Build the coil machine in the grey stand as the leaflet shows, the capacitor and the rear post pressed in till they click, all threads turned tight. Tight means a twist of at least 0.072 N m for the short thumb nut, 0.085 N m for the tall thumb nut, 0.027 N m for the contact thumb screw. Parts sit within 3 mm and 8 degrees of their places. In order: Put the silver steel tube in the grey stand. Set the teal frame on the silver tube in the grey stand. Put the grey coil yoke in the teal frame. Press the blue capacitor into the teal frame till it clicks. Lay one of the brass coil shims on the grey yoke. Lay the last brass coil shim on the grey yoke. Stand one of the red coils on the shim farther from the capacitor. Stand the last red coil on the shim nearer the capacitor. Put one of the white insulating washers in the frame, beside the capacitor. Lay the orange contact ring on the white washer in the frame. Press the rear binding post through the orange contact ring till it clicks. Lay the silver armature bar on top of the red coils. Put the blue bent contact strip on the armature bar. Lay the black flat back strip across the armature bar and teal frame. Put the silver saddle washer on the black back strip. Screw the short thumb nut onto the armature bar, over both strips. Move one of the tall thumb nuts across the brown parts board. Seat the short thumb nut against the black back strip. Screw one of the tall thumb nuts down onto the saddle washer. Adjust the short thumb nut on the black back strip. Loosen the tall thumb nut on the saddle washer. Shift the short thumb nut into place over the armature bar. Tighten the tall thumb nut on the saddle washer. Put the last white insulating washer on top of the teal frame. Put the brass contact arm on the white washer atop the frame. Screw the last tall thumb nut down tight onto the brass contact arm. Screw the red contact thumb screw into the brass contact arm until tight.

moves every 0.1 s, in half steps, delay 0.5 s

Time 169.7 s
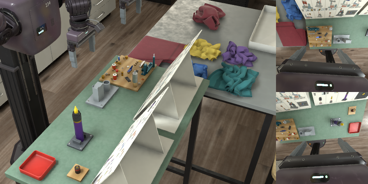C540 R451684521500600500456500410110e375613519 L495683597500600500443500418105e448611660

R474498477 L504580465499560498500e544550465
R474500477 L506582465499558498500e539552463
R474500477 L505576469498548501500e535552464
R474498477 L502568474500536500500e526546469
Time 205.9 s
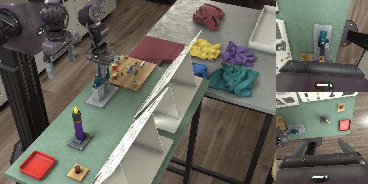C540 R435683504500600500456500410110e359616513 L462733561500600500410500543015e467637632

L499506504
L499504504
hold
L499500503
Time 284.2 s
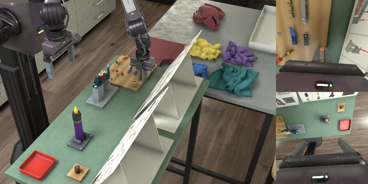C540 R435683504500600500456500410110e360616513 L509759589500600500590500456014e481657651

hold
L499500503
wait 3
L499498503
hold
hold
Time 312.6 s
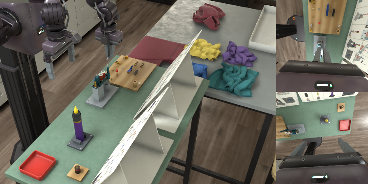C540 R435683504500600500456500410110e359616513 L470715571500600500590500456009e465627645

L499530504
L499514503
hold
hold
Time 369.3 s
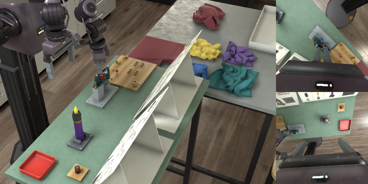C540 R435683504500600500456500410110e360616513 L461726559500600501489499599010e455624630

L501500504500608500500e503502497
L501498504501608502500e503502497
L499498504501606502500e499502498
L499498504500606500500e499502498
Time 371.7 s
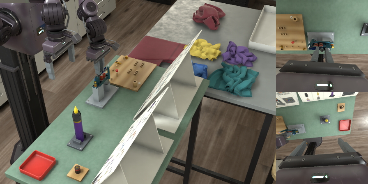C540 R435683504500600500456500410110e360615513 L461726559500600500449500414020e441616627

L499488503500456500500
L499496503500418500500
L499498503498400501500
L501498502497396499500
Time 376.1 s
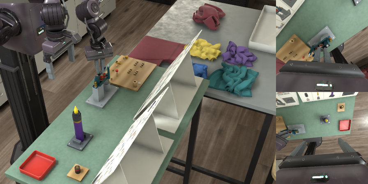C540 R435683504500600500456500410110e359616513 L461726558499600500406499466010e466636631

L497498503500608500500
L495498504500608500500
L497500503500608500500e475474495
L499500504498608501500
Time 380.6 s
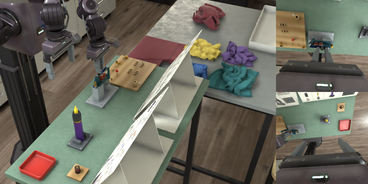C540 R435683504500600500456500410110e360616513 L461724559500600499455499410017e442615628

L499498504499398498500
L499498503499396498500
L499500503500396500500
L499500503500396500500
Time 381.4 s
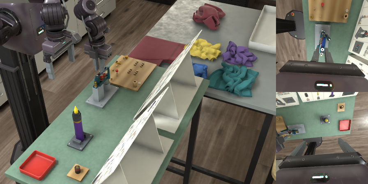C540 R435683504500600500456500410110e359616513 L461724559501600500589499454017e456624631

L499500503500396500500
L497498503499396498500e509514495
L499500504499396498500e503506495
L499498504500398500500e497498497
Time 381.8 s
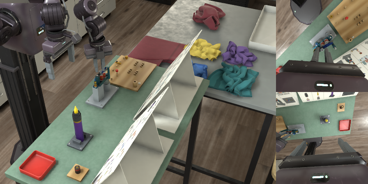C540 R435683504500600500456500410110e359616513 L461724559501600500595499532017e462630631

L499498503500398500500e501504496
L499498503500396500500e499502496
L499500503500396500500e499502498
L499498504500396500500e499502498
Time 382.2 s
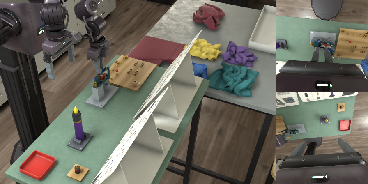C540 R435683504500600500456500410110e359616513 L461724559500600500534500594017e465634631

L499498503499396498500e503506497
L499502503499396498500e503504497
L499508503500398500500e503508497
L499510504500396500500e503508497
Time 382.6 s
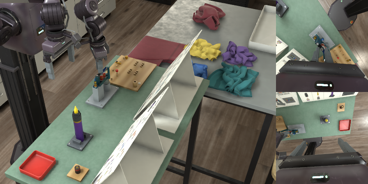C540 R435683504500600500456500410110e359616513 L461724559500600500466500594017e465634631

L499508503500402500490e508512498
L499502503500440500500
hold
hold
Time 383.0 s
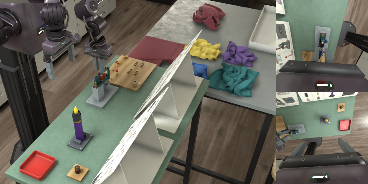C540 R435683504500600500456500410110e359615513 L461724559500600500409500541017e466635631

hold
hold
hold
L499500504500500500496
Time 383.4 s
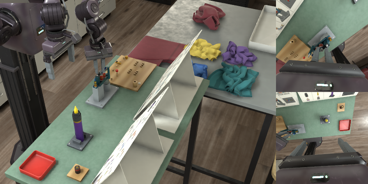C540 R435683504500600500456500410110e359615513 L461726559499600500405500470017e467637631

L499500504500500500504
hold
hold
hold
hold
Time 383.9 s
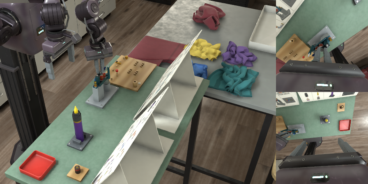C540 R435683504500600500456500410110e359615513 L461726559499600500406499467010e467637631

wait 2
L497500503498546501500
L497500503498592501500
L497500503500606500500e477474495
L497500503500608500500
L499500503500608500500
L499500503500608500500e475474493
L499498503500608500500
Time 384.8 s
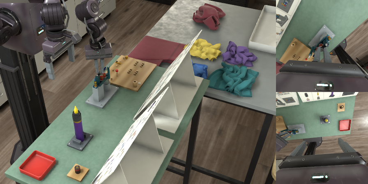C540 R435683504500600500456500410110e360615513 L461726559499600500402499481010e466636631

L499498504498608501500
L499500504498606501500e473476494
L501500504500608500500
L501498502500608500500
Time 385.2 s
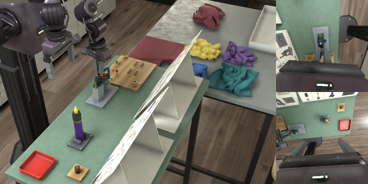C540 R435683504500600500456500410110e360616513 L461726559500600501426499567010e462631631

L501498502500606500500
L501500504500608500500e465480490
L499498503498608501500
L499498503500608500500e484492495
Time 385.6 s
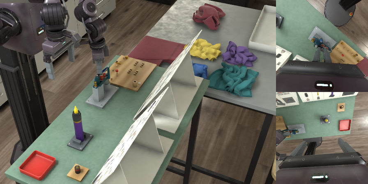C540 R435683504500600500456500410110e360616513 L461726559500600500489500599010e456624630

L499498504500608500500e499502496
L499500504501606502500e506506498
L501500502501606502500e506504498
L501498502500608500500e501502496
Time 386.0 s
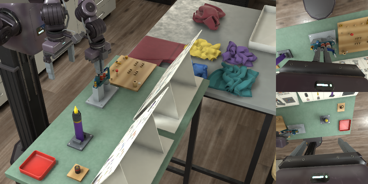C540 R435683504500600500456500410110e360616513 L461726559500600501574499568010e449619629

L499498504500608500500e499500496
L499498504500608500500e499502498
L499498504500608500500e501502497
L499498503500608500500e503504497
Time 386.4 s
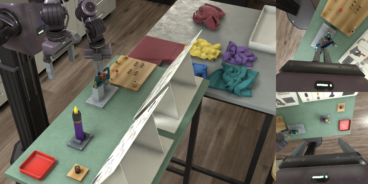C540 R435683504500600500456500410110e360616513 L461726559500600500600500492010e447618628

L499500503500608500500e498502494
L499500503500608500500
L499498503500608500500
L499498503500608500500
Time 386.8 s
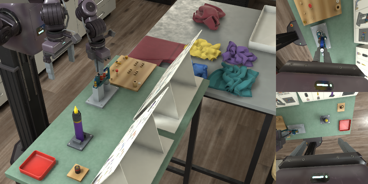C540 R435683504500600500456500410110e360616513 L461726559500600500561500421010e447618629

L499498503500596500500
L499498504500538500500
L499498504500478500510
L499500504500470500507
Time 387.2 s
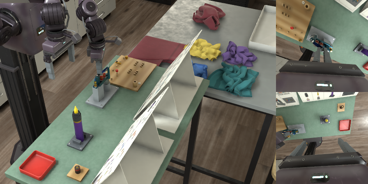C540 R435683504500600500456500410110e360616513 L461726559500600499493499400010e445617628

hold
hold
L498498501
hold
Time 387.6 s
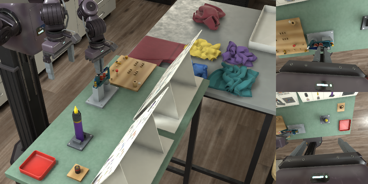C540 R435683504500600500456500410110e360616513 L461726559500600500441500419010e439615627

hold
hold
hold
hold
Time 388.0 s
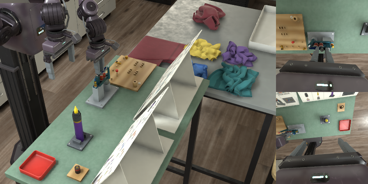C540 R435683504500600500456500410110e360616513 L461726559500600500449500414019e441615627

L499492504
L499484503500492500500
L499488503500454500500
L499496504500414500500
L499500504500396500500
L501498502499394498500
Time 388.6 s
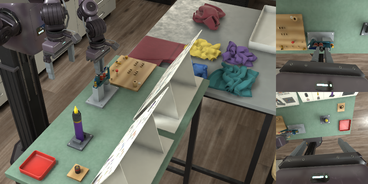C540 R435683504500600500456500410110e360616513 L461726559500600500449500414017e441615627

L499498503499394498500
L497500505500394500500
L499500504500392500500
L499500503499392498500
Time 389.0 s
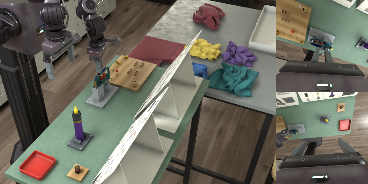C540 R435683504500600500456500410110e360616513 L461724559500600500491500400017e444616629

L499498503499394498500
L499498504500394500500e523522499
L499500504500394500500
L499500504499394498500
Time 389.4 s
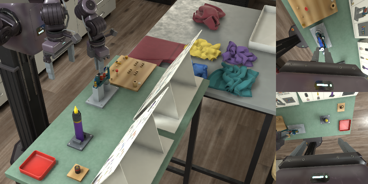C540 R435683504500600500456500410110e360616513 L461724559500600500567500426017e451620630

L499500503499394498500
L499500503500392500500
L499502503500394500500
L499506503499394498500e518526497
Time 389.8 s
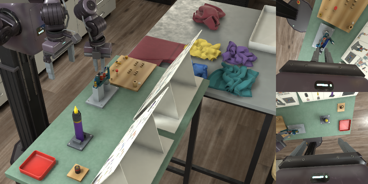C540 R435683504500600500456500410110e360616513 L461724559500600500600500499017e457625631

L497508505499394498500e513520496
L497506505500400500490e505510496
L499504503500438500500
L499500503500480500500
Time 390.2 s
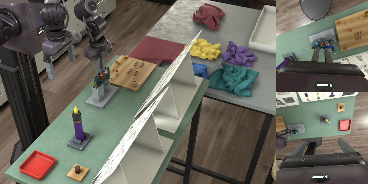C540 R435683504500600500456500410110e359616513 L461724559500600500569500573017e463631631

hold
hold
hold
L499500503500500500496
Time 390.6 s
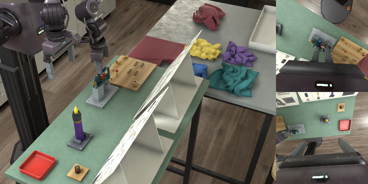C540 R435683504500600500456500410110e359616513 L461726559500600501506499600017e466635631

L499500503500500500504
hold
hold
hold
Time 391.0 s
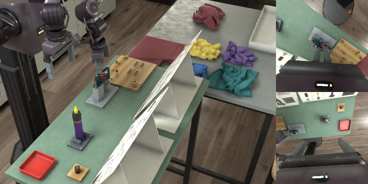C540 R435683504500600500456500410110e359616513 L461726559500600501497499600011e466636631

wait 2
L501498502500544500500
L503498501500588500500e482478495
L502500499500600500500
L502500499500600500500
L501500502498602501500
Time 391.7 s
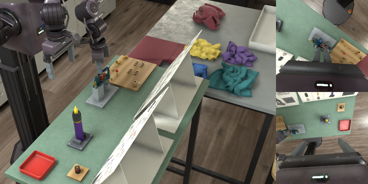C540 R435683504500600500456500410110e360616513 L461726559500600501497499600011e466636631

L501500504498602501500e476474497
L501500504500602500500
L501500502500602500500
L499500503500602500500
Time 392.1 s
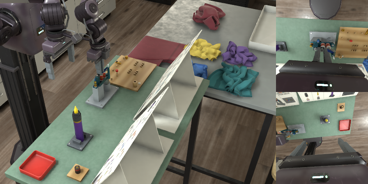C540 R435683504500600500456500410110e359616513 L461726559500600501547499588011e463632630

L499500503500602500500
L499500503500602500500
L501500502500602500500
L499500504500602500500e465480490
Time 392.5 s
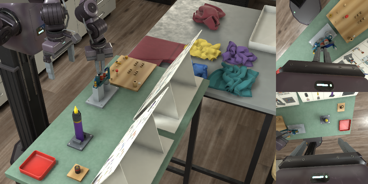C540 R435683504500600500456500410110e360616513 L462726558500600500598500519011e458626630

L499500504500602500500e474486491
L499500503500602500500e489496493
L501500502500602500500e498502494
L501500502500602500500
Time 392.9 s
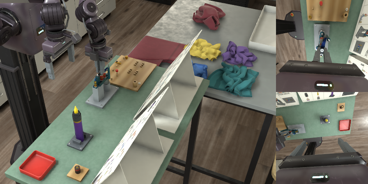C540 R435683504500600500456500410110e360616513 L462726558500600500588500452011e452622629

L499500503500602500500
L499500503500604500500
L499498503500596500500
L499498504500558500500
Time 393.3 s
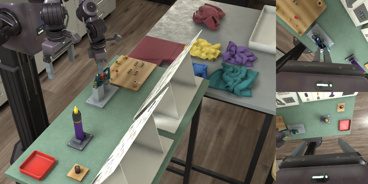C540 R435683504500600500456500410110e360616513 L462726558500600500519500402011e447618628

L499498504500520500500
hold
hold
L499498503500492500500
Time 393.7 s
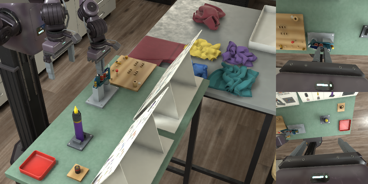C540 R435683504500600500456500410110e360616513 L462726558500600499444499417011e442616627

L497498503500484500500
L495498506500482500500
L495500506500484500500
L497500503500488500500
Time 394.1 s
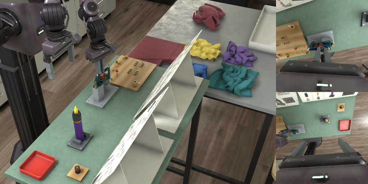C540 R435683504500600500456500410110e360616513 L462726558500600499431499428011e440615626

hold
hold
L499498503
L499498504500498500500
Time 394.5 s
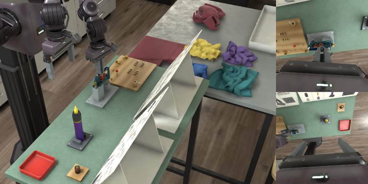C540 R435683504500600500456500410110e360616513 L461726559500600500439499421010e441615627

L499498504500496500500
L499498503499496498500
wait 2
L499500504
hold
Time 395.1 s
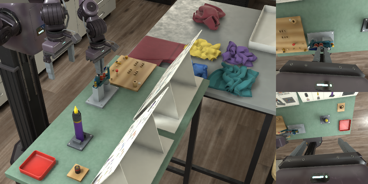C540 R435683504500600500456500410110e360616513 L461726559499600500442500418010e441616627

hold
hold
L499498503500500500510
L499498503500500500507
hold
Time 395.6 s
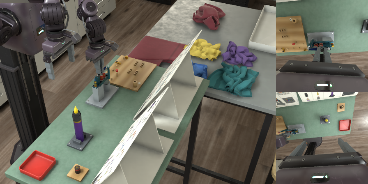C540 R435683504500600500456500410110e360616513 L461726559500600500444500417010e441615627

hold
L499486504500496500500
L500464506500490500500
L498452513500468500508
L498454526500432500500
L499468536500410500500
